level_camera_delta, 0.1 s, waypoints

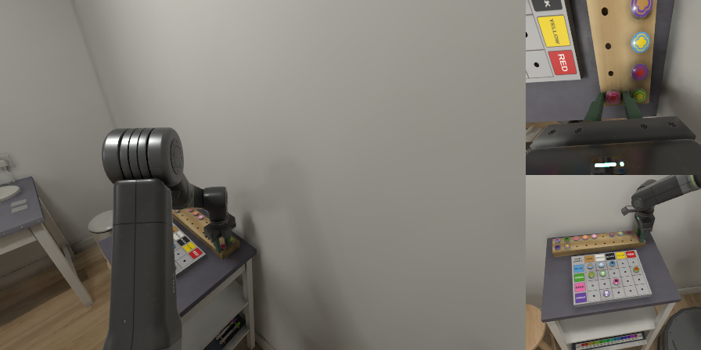R -155 641 588, 0 100 0, 66 0 75, 35. Camera 685, 0 49 87, 100 0 0

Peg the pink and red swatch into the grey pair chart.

R500500500500501500465
